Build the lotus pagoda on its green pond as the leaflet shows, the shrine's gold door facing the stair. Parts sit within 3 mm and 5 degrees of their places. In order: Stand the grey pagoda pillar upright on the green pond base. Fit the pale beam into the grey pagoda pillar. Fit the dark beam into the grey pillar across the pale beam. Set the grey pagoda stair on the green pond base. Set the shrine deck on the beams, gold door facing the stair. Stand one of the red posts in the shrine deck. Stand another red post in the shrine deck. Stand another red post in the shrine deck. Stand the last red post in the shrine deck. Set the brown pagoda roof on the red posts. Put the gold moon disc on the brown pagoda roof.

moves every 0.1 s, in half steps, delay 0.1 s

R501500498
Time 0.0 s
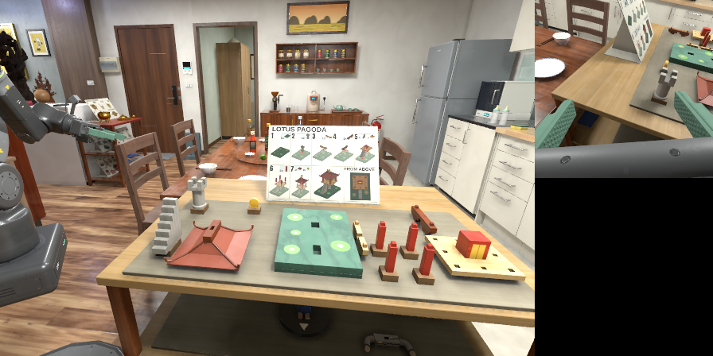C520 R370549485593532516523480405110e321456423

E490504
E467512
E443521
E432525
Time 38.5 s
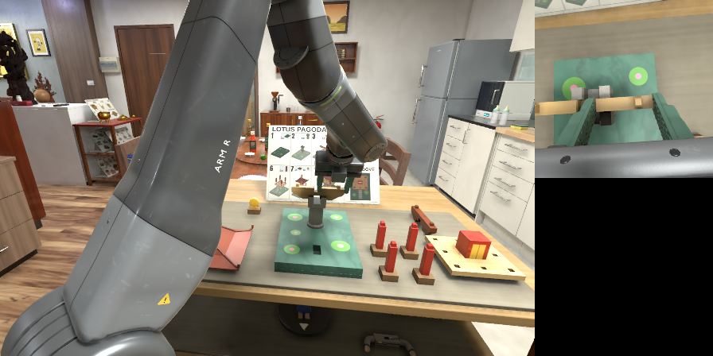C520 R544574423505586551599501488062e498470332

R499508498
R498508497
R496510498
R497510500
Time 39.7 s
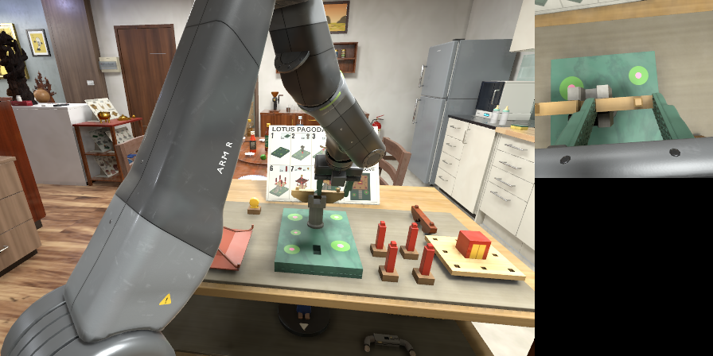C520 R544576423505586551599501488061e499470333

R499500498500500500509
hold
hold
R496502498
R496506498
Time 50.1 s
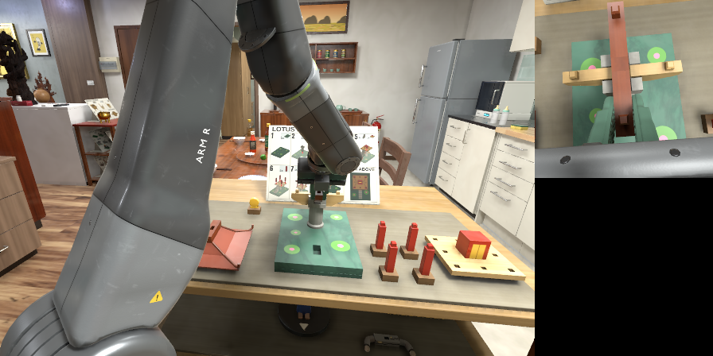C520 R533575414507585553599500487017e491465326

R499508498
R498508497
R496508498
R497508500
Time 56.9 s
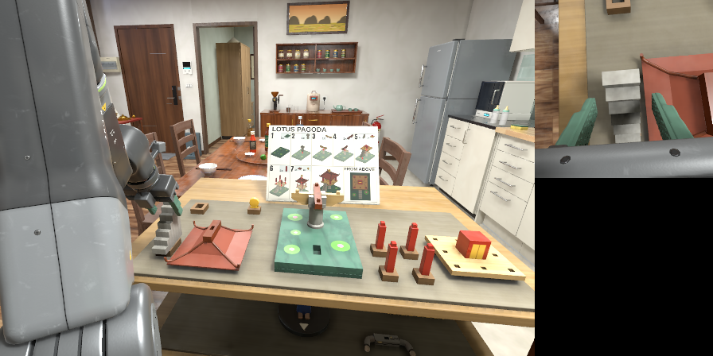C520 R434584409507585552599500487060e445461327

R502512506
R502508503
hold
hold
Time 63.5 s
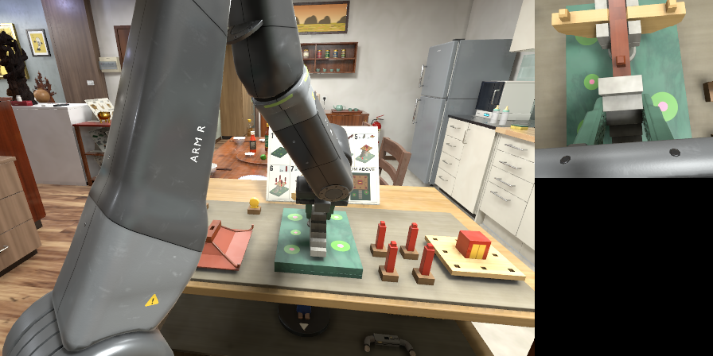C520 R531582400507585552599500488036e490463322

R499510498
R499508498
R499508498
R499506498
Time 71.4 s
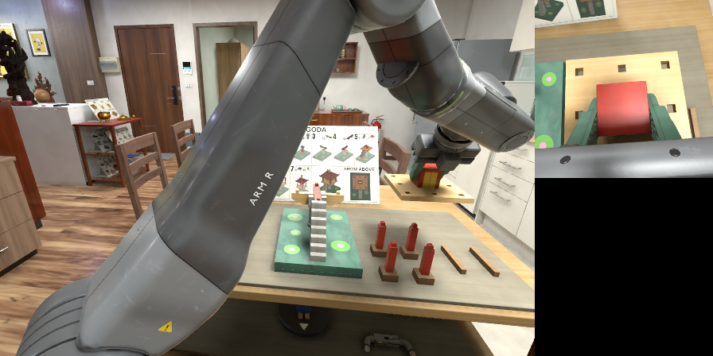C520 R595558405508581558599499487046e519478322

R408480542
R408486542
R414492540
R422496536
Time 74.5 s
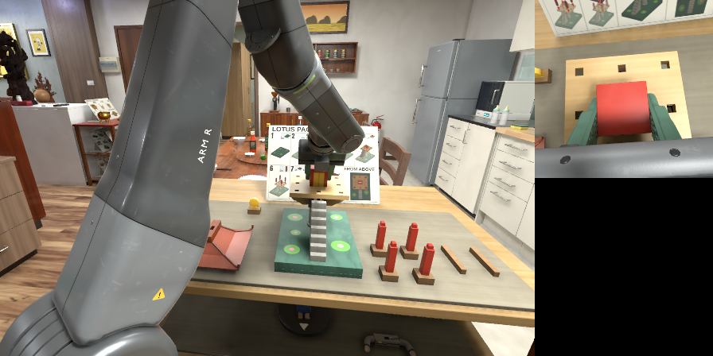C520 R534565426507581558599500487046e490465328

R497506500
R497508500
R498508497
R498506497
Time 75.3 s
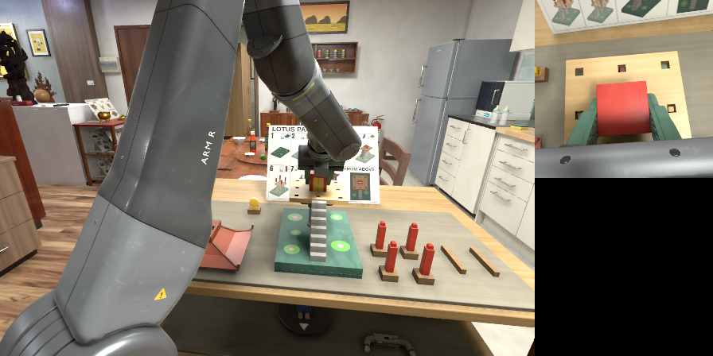C520 R534569426507581558599500487046e492466330

hold
hold
R499498498500500500500
hold
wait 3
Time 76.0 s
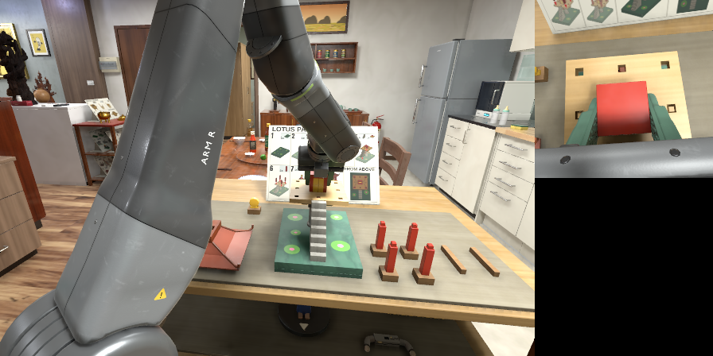C520 R534569426507581558599500487046e492466330

hold
hold
hold
R499498498500500500514
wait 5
R496496495
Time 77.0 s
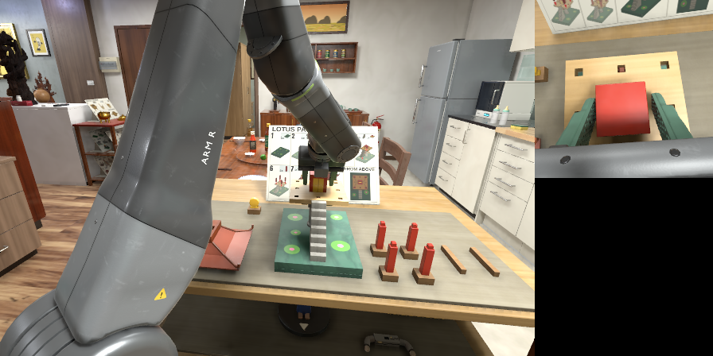C520 R535569426507581558599500487060e492466330

R494484487
R493468478
R495458474
R498452471499500498480
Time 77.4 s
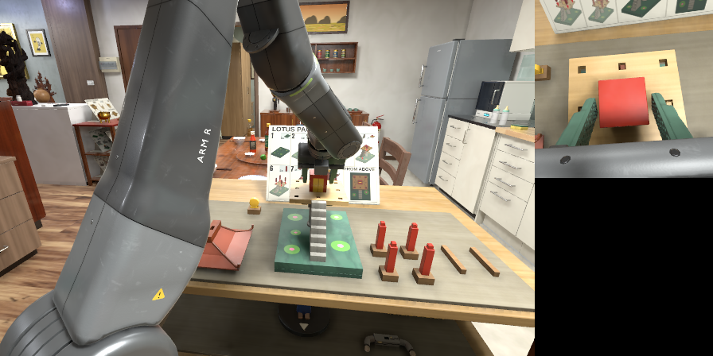C520 R534566424507581558599500487060e490465327

R503450462
R512454450
R526472436498500501500
R536492423
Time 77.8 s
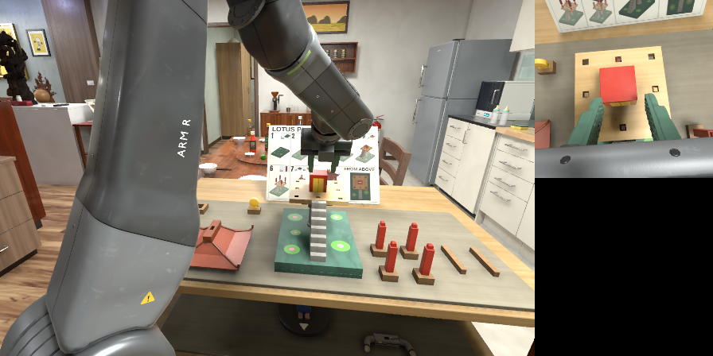C520 R535555415508581558599499487040e485460318

R544512417
R547524414497500500500
R550534415
R550538418497498500500
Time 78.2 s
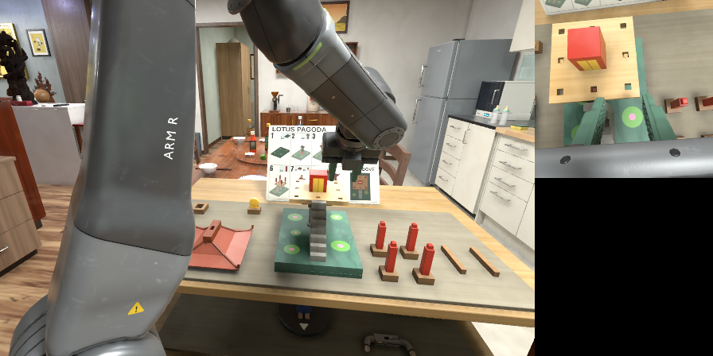C520 R545557398507582557599500487040e486459311

R549542420
R549546423497500500500
R546546429
R542544437
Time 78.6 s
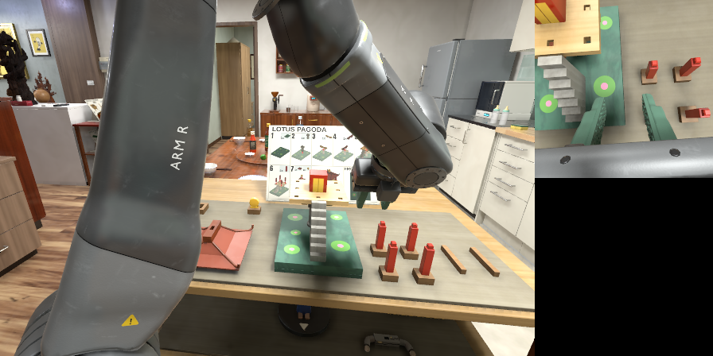C520 R555565382507583556599500488040e493461308

R536540452
R527536466
R516530485
R509524498497500500500
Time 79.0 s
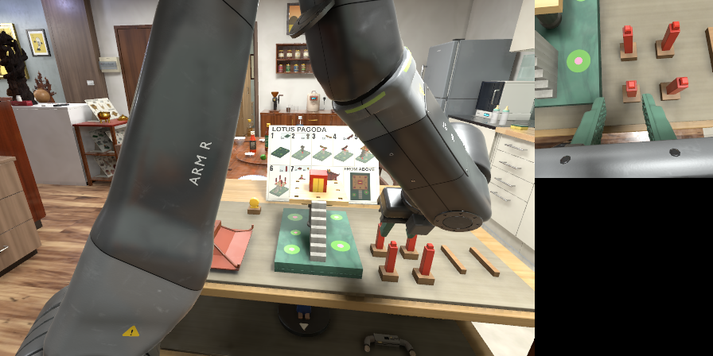C520 R565576368507583556599500488040e502464306

R503518508
R499512508
R498506504
hold
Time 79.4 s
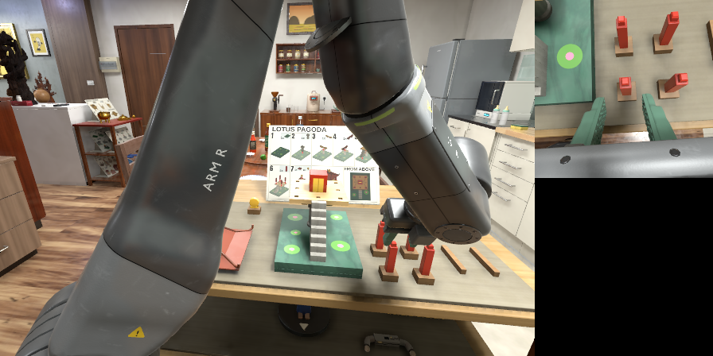C520 R567580369506584555599500488040e506466308

hold
R500500503
R501514512502500499500
R503530520503502500500
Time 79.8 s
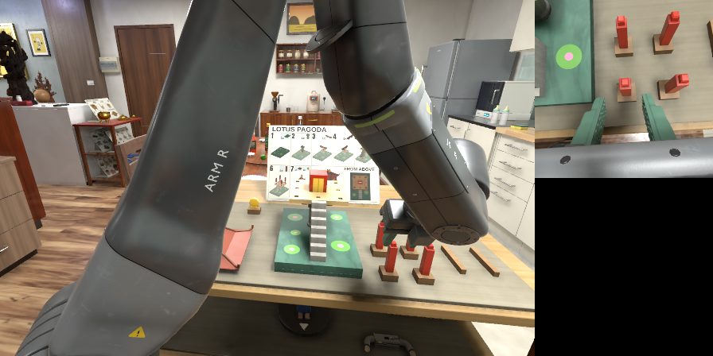C520 R567581370507583555599500488040e506467308

R504538525
R504538528
R502532522
R500522516
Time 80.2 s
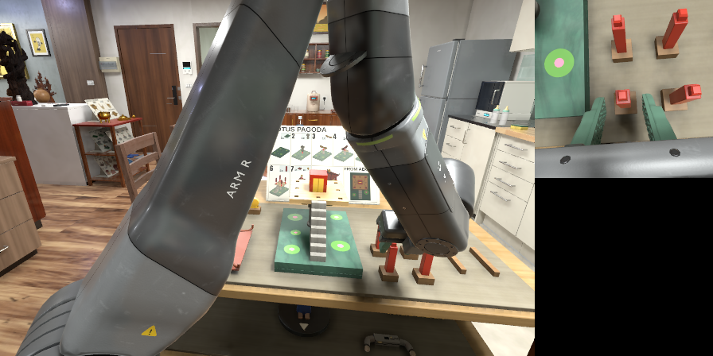C520 R568589375507583555599500487040e513471313

R500512510
R499508506502500499500
hold
hold
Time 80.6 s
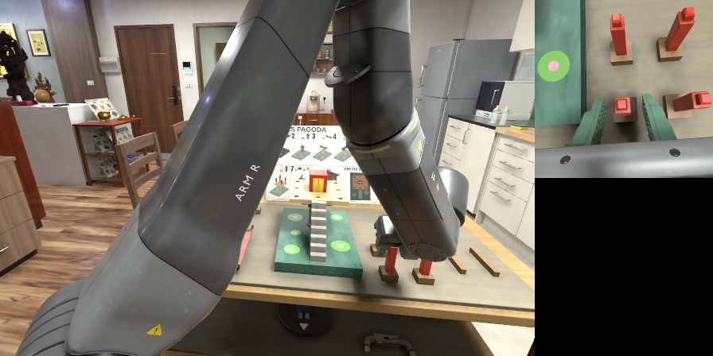C520 R569593377507583556599500487040e515473316

hold
R497498500500500500460
hold
hold
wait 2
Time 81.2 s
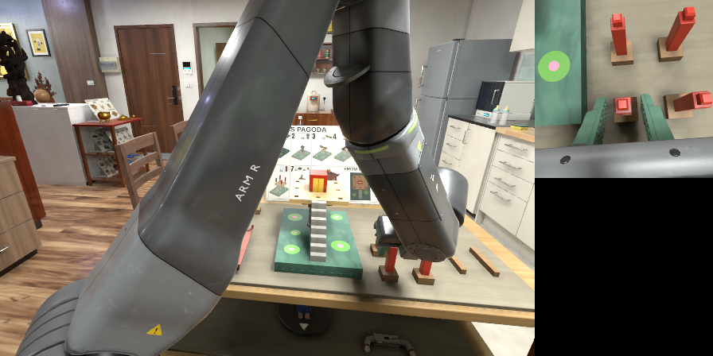C520 R568592377507583556599500487025e515473316

hold
hold
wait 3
R500482500
R498462501
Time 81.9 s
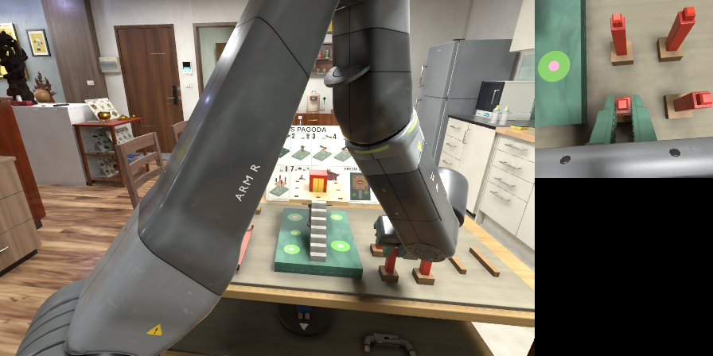C520 R568592377507583556599500487015e515473316

R498442507
R500426516
R499418534
R494414553500500500500
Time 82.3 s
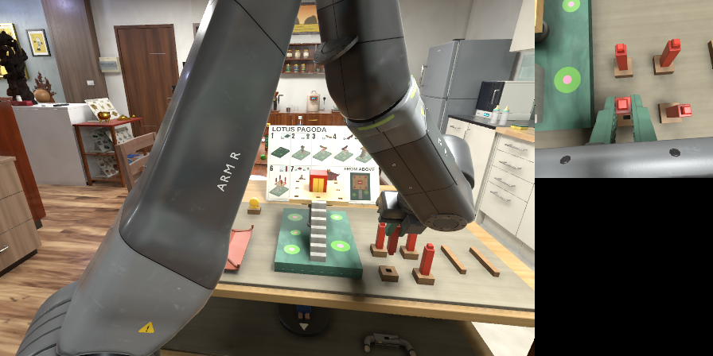C520 R569581379507583556599500487015e509468313

R486418567
R478426573
R471432576
R463436580
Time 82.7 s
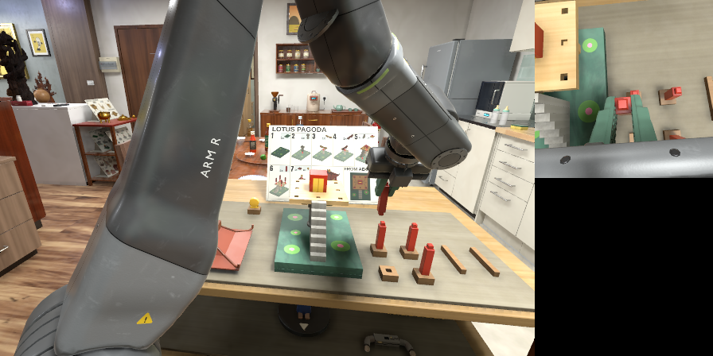C520 R566563393507583555599500487015e500465315

R456442580
R452446578
R447450578
R441454577
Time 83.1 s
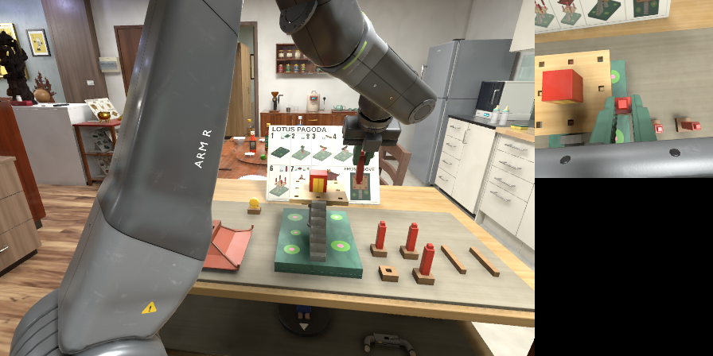C520 R556549413507583556599500487015e494464319

R434460575
R430466573
R424478568
R419492561
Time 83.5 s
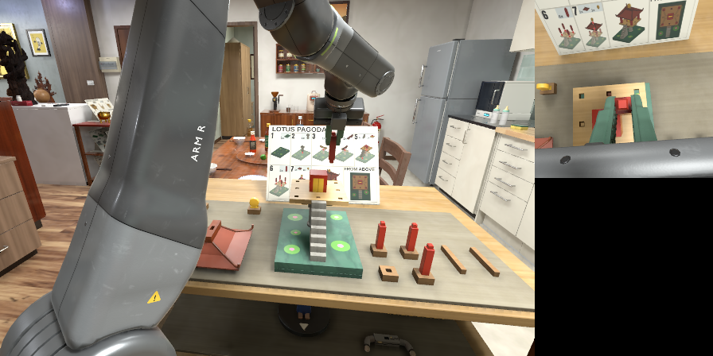C520 R541541430507583556599500487015e489463324

R423514548
R432534533
R451548518
R469554506
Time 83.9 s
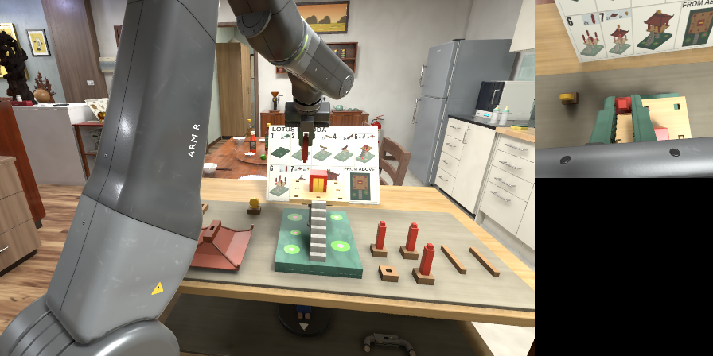C520 R525546440507583556599500487015e485464329

R484550500
R493538498
R496526498
R498516497
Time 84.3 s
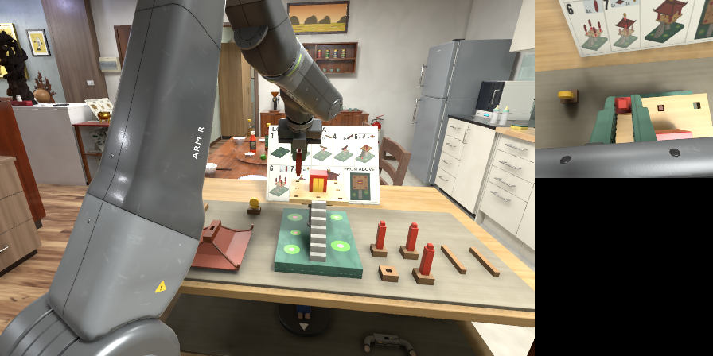C520 R522555441507583556599500487015e486465333

R498506497
hold
R499498498
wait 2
R496502498
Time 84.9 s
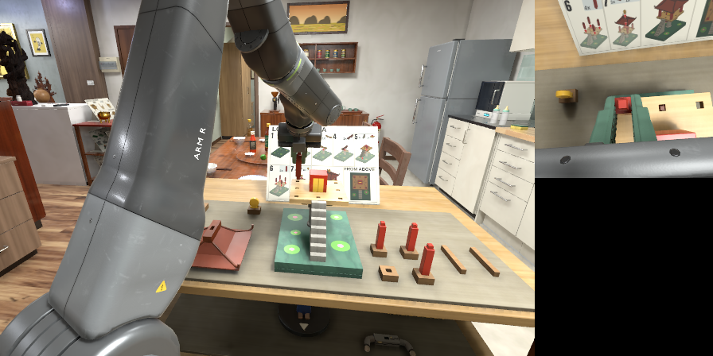C520 R522558441507583556599500487015e486466334

R496506498499502498500
R497508500
R497508500500500500500
R499508498
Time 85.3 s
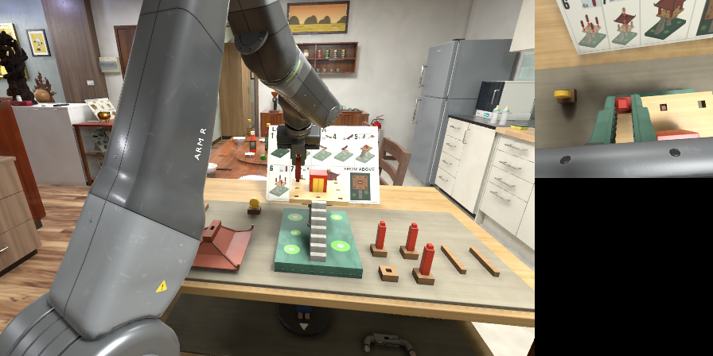C520 R522560441508583555599499487015e486466334

R498506497
R498506497
R499506498
hold
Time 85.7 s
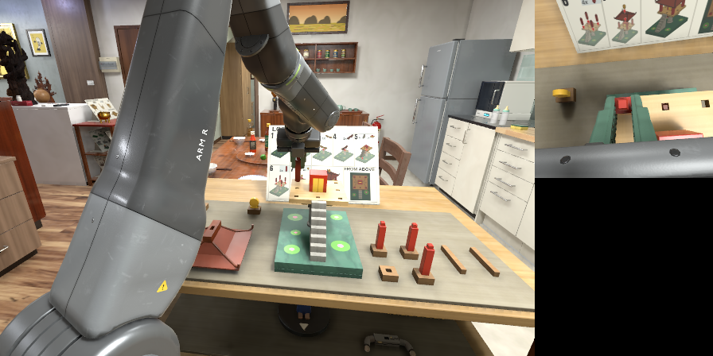C520 R522562441508583555599500487015e487467335

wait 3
R498498497500500500515
hold
hold
R499498498
hold
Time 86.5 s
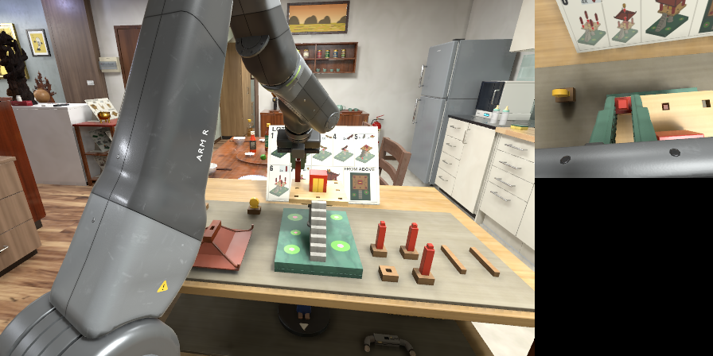C520 R522562441508583555599500487015e487467335

hold
R498496497
R496484488
R495470478
R499464470
